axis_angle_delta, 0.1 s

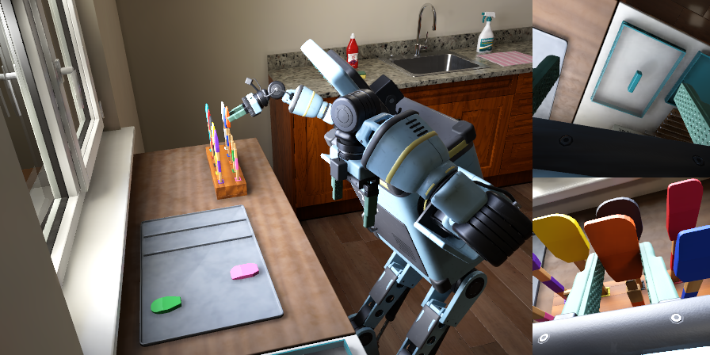R 300 -739 253, 90 -17 -40, -19 -98 0, 35. L 353 238 385, 0 0 -100, 0 100 0, 110. Base. Camera 810 948 903, -32 -83 -47, -92 38 -6

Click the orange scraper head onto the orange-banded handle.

right position: -0.1 0.0 -0.7; gripper: 2.5
left position: 0.0 0.0 0.0
